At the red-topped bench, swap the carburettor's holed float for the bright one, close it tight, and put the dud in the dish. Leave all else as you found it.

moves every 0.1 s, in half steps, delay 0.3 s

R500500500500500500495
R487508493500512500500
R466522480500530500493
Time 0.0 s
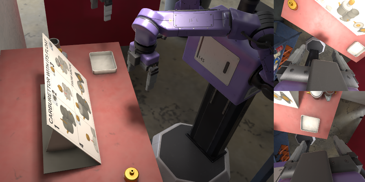C546 R479680530500600500441500581094e561615512 L521679434500600500441500581094e605621434

R441538466500552500500
R423550457500568500494
R414556452500578500500
R412558450500582500493e416554472
R412558450500582502500e418558476
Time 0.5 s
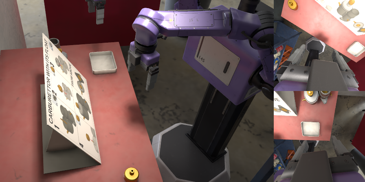C546 R470686525500600500465500594076e552619509 L521679434500600500441500581094e605621434

R410558450500582502493e418564482
R410556448498582502500e419566492
R410558450498582502496
R421552456500572502500
R435542463500560502500
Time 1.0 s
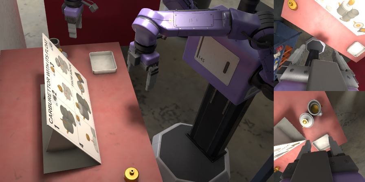C546 R452698515501600501523499597062e536629505 L521679434500600500441500581094e605621434

R456526475500540502500
R479512487
R494502496498506502500
hold
hold
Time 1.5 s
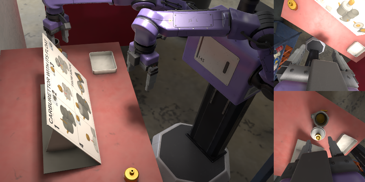C546 R437708506501600501565499576058e521643507 L521679434500600500441500581094e605621434

R500504500500500502478
R498522498
R496540498
R498552498
R498552500
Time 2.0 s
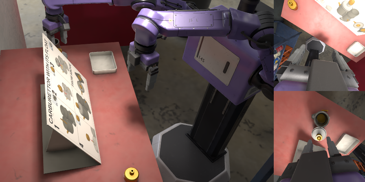C546 R437708506500600500566500575037e520644507 L521679434500600500441500581094e605621434

R500536500
hold
hold
R502498500500500500480
hold
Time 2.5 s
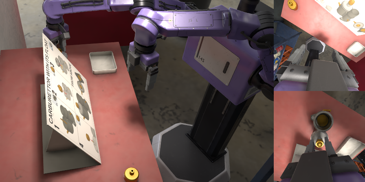C546 R436718506500600500566500575036e519647505 L521679434500600500441500581094e605621434

R500500500
hold
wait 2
R500502500500454500500e500502498
R500506500500410500500
R500506500500376500500
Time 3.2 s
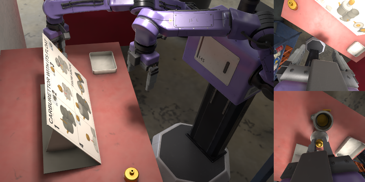C546 R436718506500600500566500575026e519647505 L521679434500600500441500581094e605621434

R500506500500372500500e497496508
R500506500500370500500
R500506500500370500500
R500504502500370500500
R500502502502370500500e495492512
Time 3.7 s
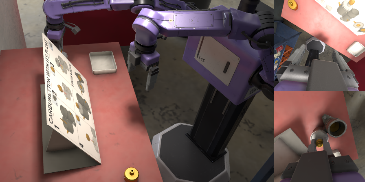C546 R436718506499600500497500600026e519647506 L521679434500600500441500581094e605621434

R500502502502372500500
R500500502502372500500e497494510
R498500502502372500500
R498500502500370500500
R498500502500370500500e495492516
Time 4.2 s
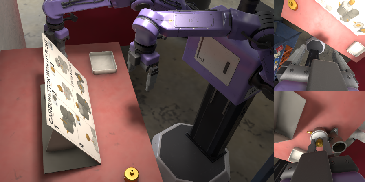C546 R436718506500600500413500549026e518644509 L521679433500600500441500581094e605621434

R498500502500372500500
R498500502500372500500
R498500502500372500500
R496500502500370500500e495494520
R496500502500370500500
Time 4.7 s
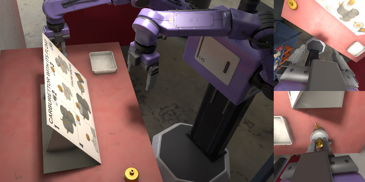C546 R437718506500600500413500452026e518643513 L521679433500600500441500581094e605621434

R496500502500372500500
R498500502500374500500
R498500500500388500500
R498502500500404500500e491498537
R498502500500418500500e479502576
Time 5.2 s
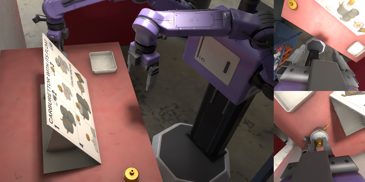C546 R437718506500600500506500400026e516641520 L521679434500600500441500581094e605621434

R498500500500442500500e480506578
hold
R498500500498492500500
hold
hold
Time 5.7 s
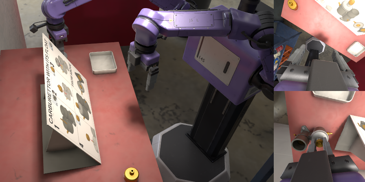C546 R437718506500600501558501419026e513640530 L521679434500600500441500581094e605621434

R498500500498508500510
R498500500498522500500e497502508
R500500498498562500500
R500500498500602500500
R500500500500630500500
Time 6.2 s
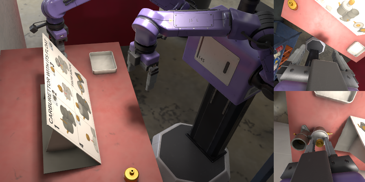C546 R436718506500600500556500417036e513641532 L521679434500600500441500581094e605621434

R500500500500638500500
R500498500500640500500
R500498500500640500500
R500500500500640500500
R502500500500640500500
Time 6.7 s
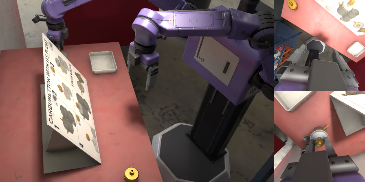C546 R436718506500600500465500406036e514640527 L521679434500600500441500581094e605621434

R502500500500640500500
R500500500500640500500
R500500500500638498500e506510466
R500500500500638498500
R500500500500640500500
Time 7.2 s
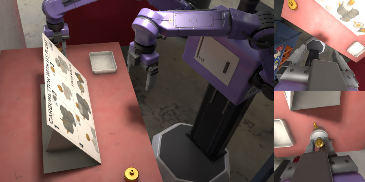C546 R436718506499600500402499479036e516640522 L521679434500600500441500581094e605621434

R500500500500640500500
R502498500500640500500
R502500500500640500500
R500500500500640500500e504512476
R500500500500640500500
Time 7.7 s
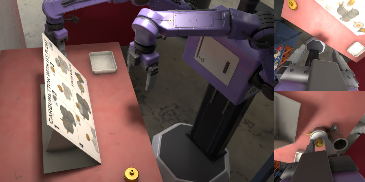C546 R436718506500600500446500584036e517642514 L521679434500600500441500581094e605621434

R500498500500638500500
R500500500500630500500
R500500500500590500500
R500500500500544500500
hold
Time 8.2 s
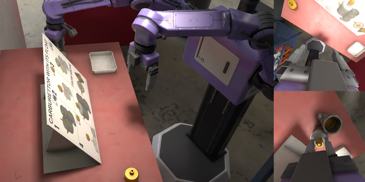C546 R436718506500600500541500591036e518644510 L521679434500600500441500581094e605621434

hold
hold
R500500500500494500480
R500500500500480500500
R500500500500440500500e500498502
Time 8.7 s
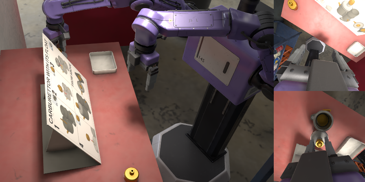C546 R436718506500600500566500575036e518645509 L521679434500600500441500581094e605621434

R500500500498400500500
R500500500500372500500
R500500500500364500500
R500500500500364500500e497492516
R500500500500364500500
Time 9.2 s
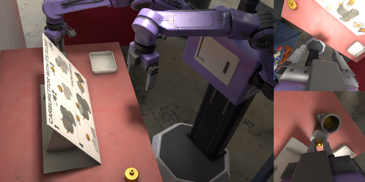C546 R436718506500600500519500598026e518644511 L521679434500600500441500581094e605621434

R500500500500364500500
R500500502500362500500
R500500502500362500500e496492522
R500500502500364500500
R500500502500364500500
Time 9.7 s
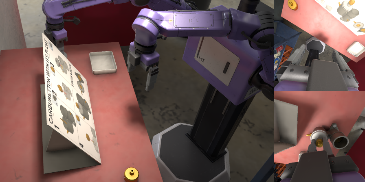C546 R436718506500600500429500571025e517642515 L521679434500600500441500581094e605621434

R500500502500364500500
R500500502500362500500
R500500502500364500500e492498527
R498500502500364500500
R498500502500364500500
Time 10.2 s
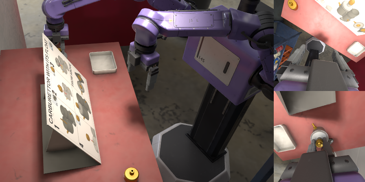C546 R436718506500600500405500470026e516640521 L521679433500600500441500581094e605621434

R498500502500364500500
R498500502500364500500
R498500500500362500500
R498500500500370500500
R498500500500412500500
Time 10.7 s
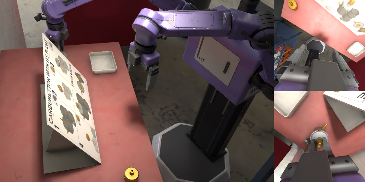C546 R437718506500600500482500402026e514640528 L521679434500600500441500581094e605621434

R498500500500458500500
hold
hold
hold
R498500500500508500511
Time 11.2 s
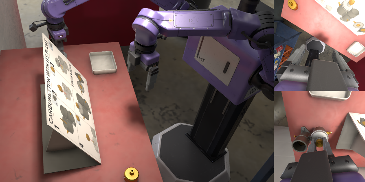C546 R436718506500600500552500414026e512641535 L521679434500600500441500581094e605621434

R498500500500522500500
R500500500500560500500
R502500498500600500500
R502498500500628500500
R502498500500636500500
R500500500500636500500
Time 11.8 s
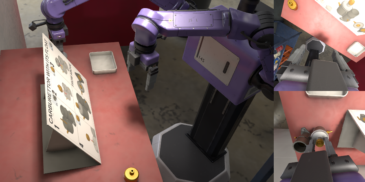C546 R436718506500600500539500408037e512641534 L521679434500600500441500581094e605621434

R500500500500636500500
R500500500500636500500e509500461
R500498500500638500500
R500500500500638500500
R500500500500636500500
